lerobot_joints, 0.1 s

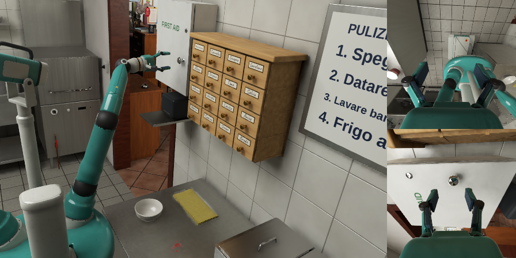R joints 22 -13 62 -95 58 -36, 200 -669 1606, 1 -100 6, 0 -6 -100, 60. L joints -24 16 56 -20 115 17, 415 197 1323, 0 0 -100, 0 -100 0, 96. Torso joints 575. Camera -1155 73 1943, 75 -52 -41, -54 -84 8
{"right_j1.pos": 21.8, "right_j2.pos": -13.5, "right_j3.pos": 62.0, "right_j4.pos": -94.6, "right_j5.pos": 58.0, "right_j6.pos": -35.8, "right_grip.pos": 62, "left_j1.pos": -24.1, "left_j2.pos": 16.3, "left_j3.pos": 55.7, "left_j4.pos": -20.2, "left_j5.pos": 115.1, "left_j6.pos": 16.6, "left_grip.pos": 100, "t1.pos": 575.3}

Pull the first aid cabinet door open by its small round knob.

{"right_j1.pos": 26.1, "right_j2.pos": -12.6, "right_j3.pos": 61.0, "right_j4.pos": -92.3, "right_j5.pos": 54.5, "right_j6.pos": -35.6, "right_grip.pos": 62, "left_j1.pos": -24.2, "left_j2.pos": 16.4, "left_j3.pos": 55.5, "left_j4.pos": -20.2, "left_j5.pos": 115.2, "left_j6.pos": 16.6, "left_grip.pos": 100, "t1.pos": 575.3}
